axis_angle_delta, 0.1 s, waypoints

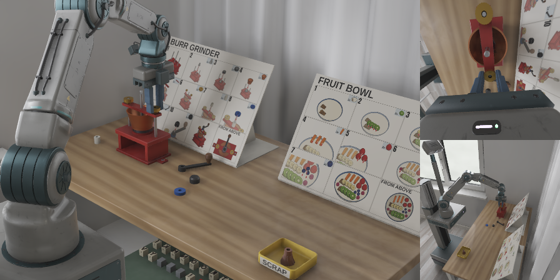R 599 269 160, 0 0 -100, 100 3 0, 25. Camera -546 -1069 858, 65 64 -41, 70 -71 1

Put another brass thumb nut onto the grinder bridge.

position: 0.0 0.1 -0.1; rotation: -0.03 -0.15 0.99 0.6; gripper: 1.7
